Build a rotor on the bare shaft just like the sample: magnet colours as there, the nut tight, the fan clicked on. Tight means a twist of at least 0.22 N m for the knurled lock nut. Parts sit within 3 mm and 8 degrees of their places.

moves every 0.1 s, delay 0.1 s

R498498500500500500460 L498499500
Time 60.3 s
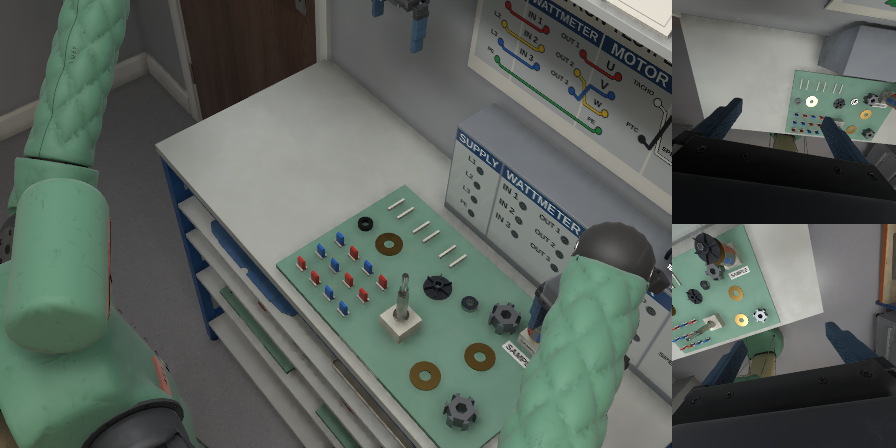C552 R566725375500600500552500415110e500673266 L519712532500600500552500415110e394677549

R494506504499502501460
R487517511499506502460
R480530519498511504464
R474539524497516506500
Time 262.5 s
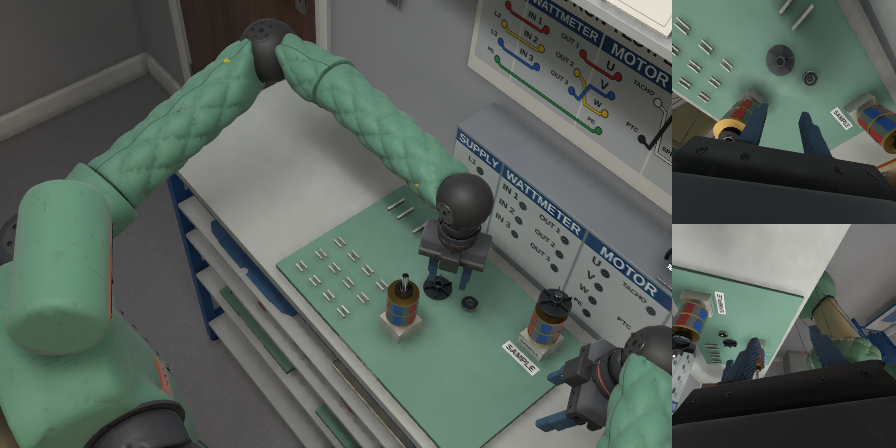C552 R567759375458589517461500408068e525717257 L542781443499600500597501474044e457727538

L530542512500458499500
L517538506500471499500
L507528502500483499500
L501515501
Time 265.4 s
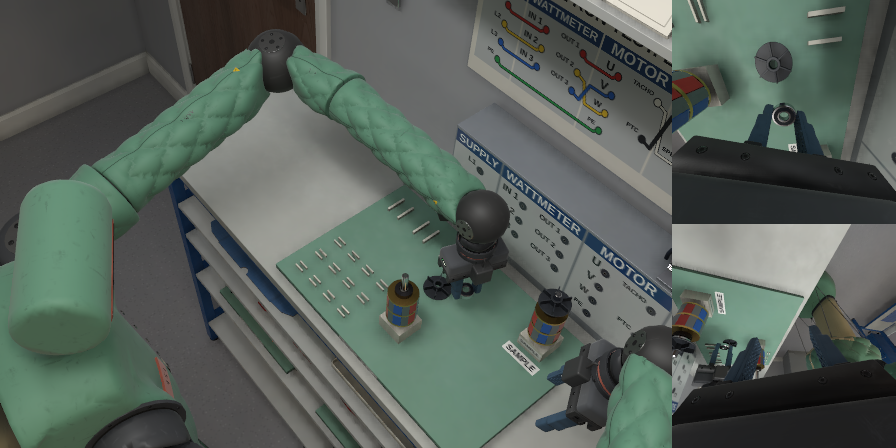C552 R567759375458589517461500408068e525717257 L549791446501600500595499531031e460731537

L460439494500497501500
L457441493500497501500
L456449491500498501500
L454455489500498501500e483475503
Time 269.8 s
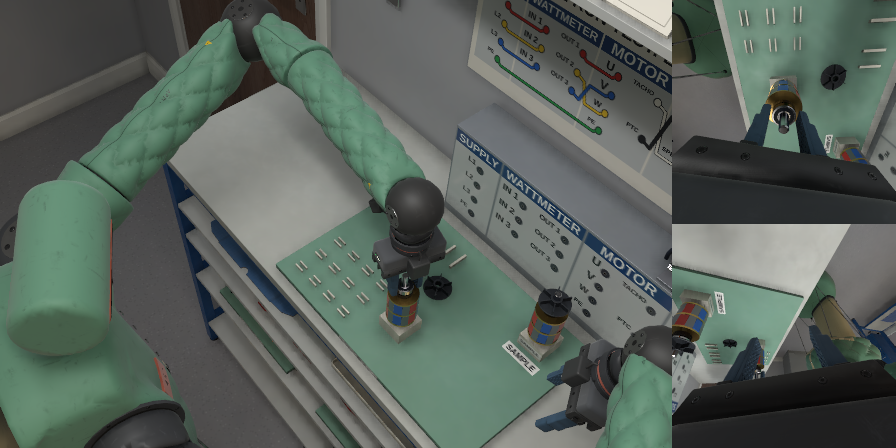C552 R567759375458589517461500408068e525717257 L520774437500600500593500537058e450716541

L498499500
hold
L499493500
L498482501
L498477506500501500500
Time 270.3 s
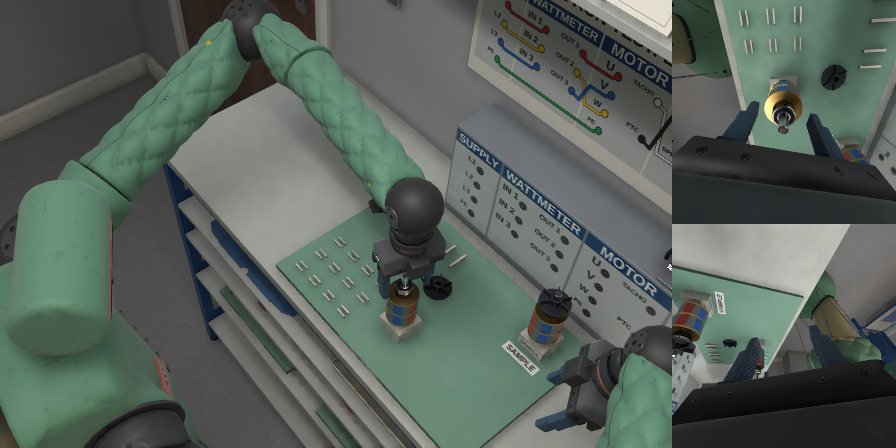C552 R567759375458589517461500408068e525717257 L520773437499600501593500537068e449715541

L499480514500502500500
L503494524500503500500
L508509533500504500500
L516525535499505500500e496523513
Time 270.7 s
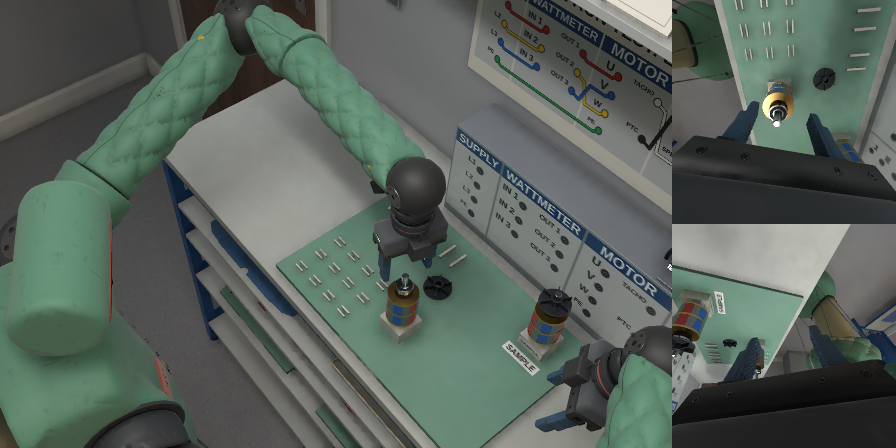C552 R567759375458589517461500408068e525717257 L521768444500600501594500533068e445717546

L525539533499507499500
L530547525500508499500
L533552517501507500500
L528545509500505500500
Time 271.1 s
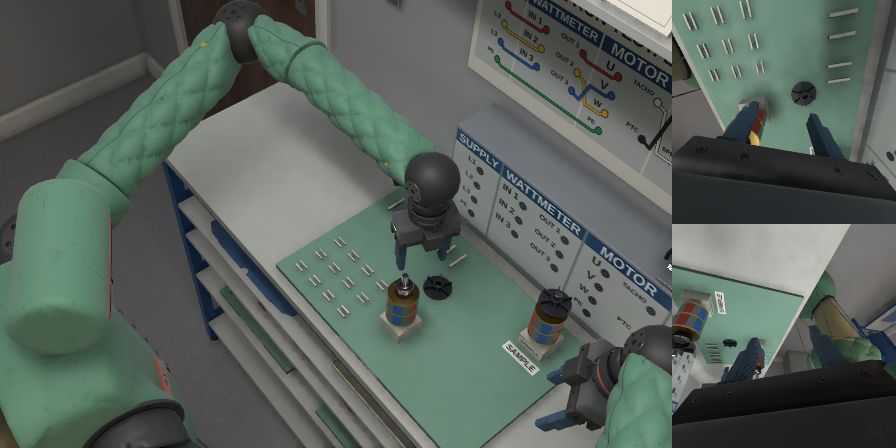C552 R567759375458589517461500408068e525717257 L531782455500600500597500525068e446726549

L517535504500504499500
L507521502e509514496
L501507500e506505496
hold
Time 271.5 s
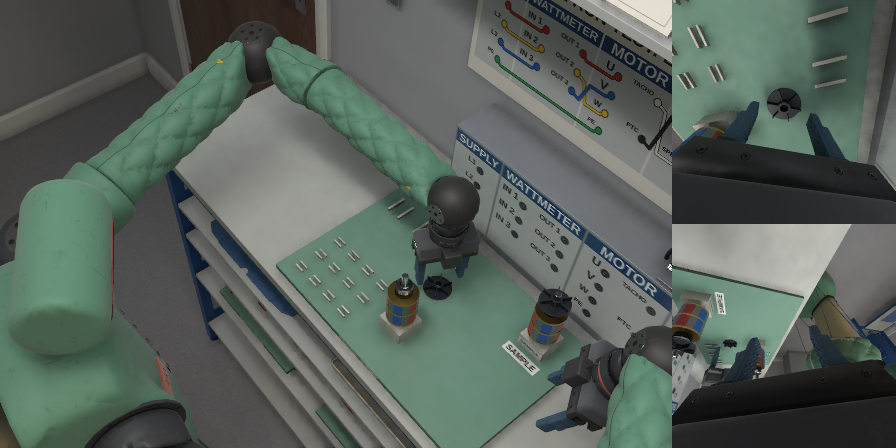C552 R567760375458589517461500408068e525717257 L539798458500600500598500519068e450735548

hold
hold
L499508500
L498516499
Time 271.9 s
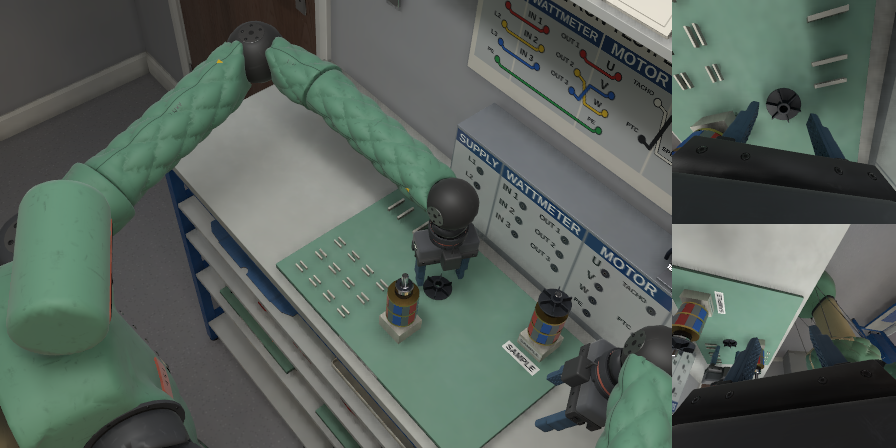C552 R567759375458589517461500408068e525717257 L539798458500600500598500519068e450734547

L498517499
L499511500
L499507500
L498504500
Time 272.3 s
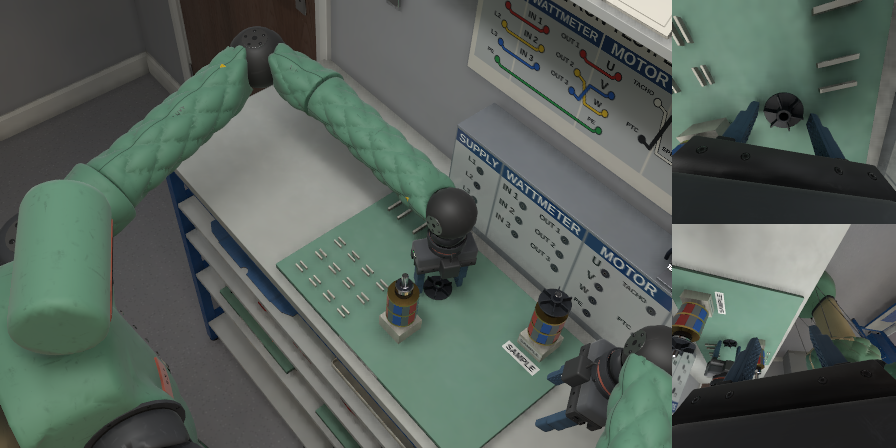C552 R567759375458589517461500408068e525717257 L539805457500600500598500519068e451738548

hold
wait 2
L499499500500500500460
L499499500500500500460
L499499500500500500460
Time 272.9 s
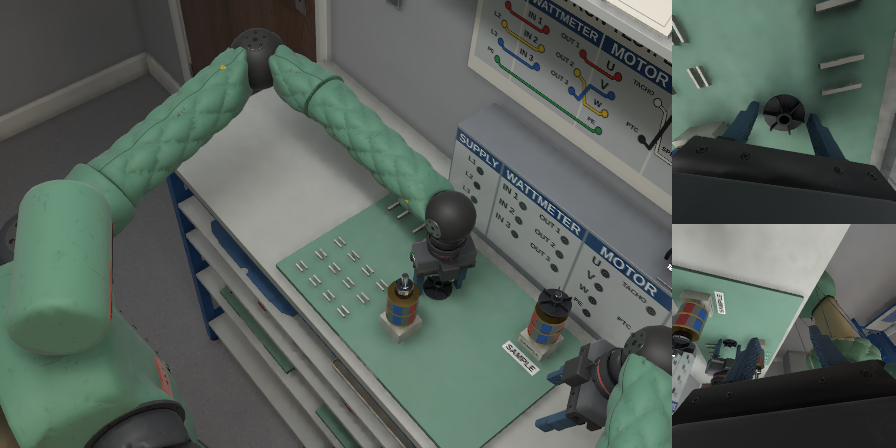C552 R567759375458589517461500408068e525717257 L539806457500600500598500519068e451739548

L498499500500500500460
L498499500500500500490
L499499500500500500490
L499493500500500500490
L498483500
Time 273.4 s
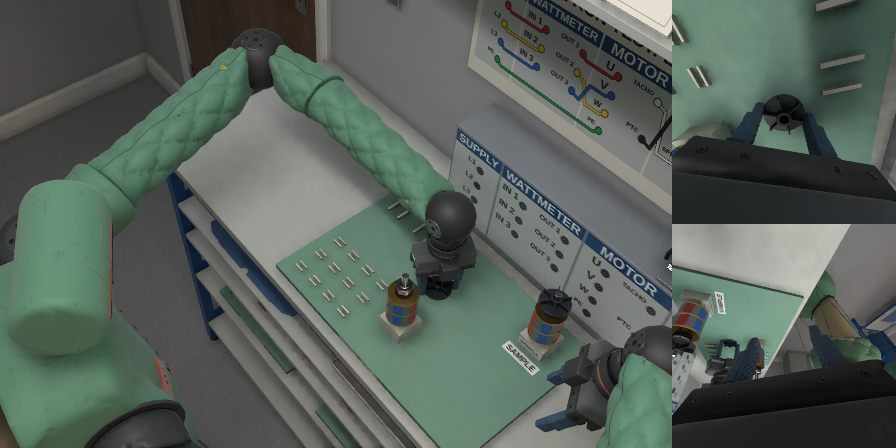C552 R567759375458589517461500408068e525717257 L539806457500600500598500519055e451739547

L494468499
L489453496500502500500e497479498
L484442493500503500500e495472497
L479439491500504500500e493470497
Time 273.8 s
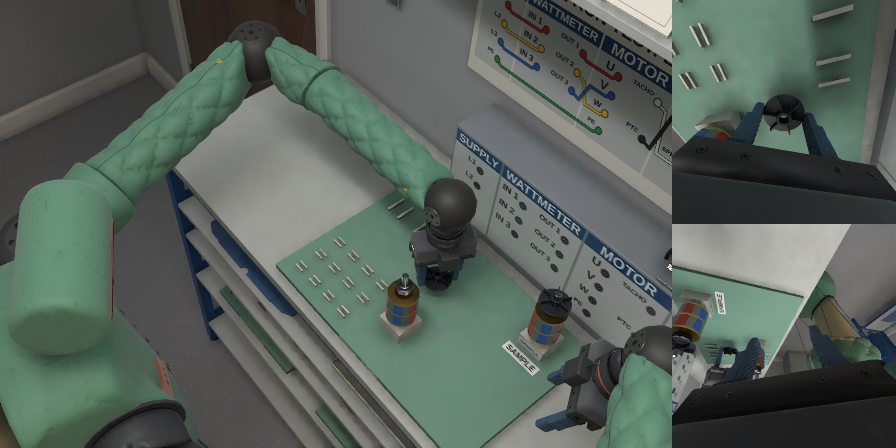C552 R567759375458589517461500408068e525717257 L537792456500600500598500518055e449729547

L476441489500504500500
L474441487500504500500
L473446484500504500500
L473455482500503501500
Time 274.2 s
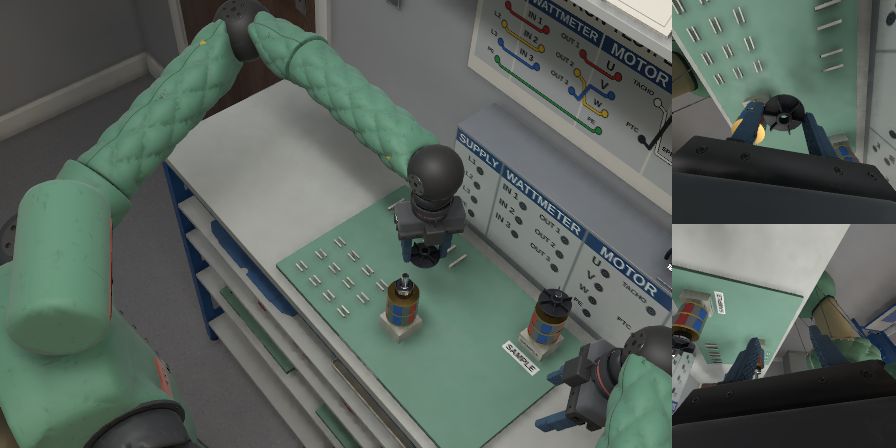C552 R567759375458589517461500408068e525717257 L527767451501600500599499512055e444717547

L478471482500502501500
L486488483e506493492
L493499487e507498494
L497502494
